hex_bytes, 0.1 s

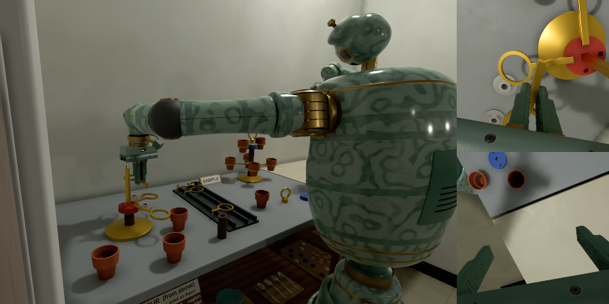R 466 58 1202, 0 100 1, -50 -1 87, 110. L -287 270 813, 0 100 1, -67 0 -75, 9. Base. Camera 408, 1 20 98, 100 -4 0

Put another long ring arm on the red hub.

8008008008008008000007B78C981E7FA7F86AEFF8800800800
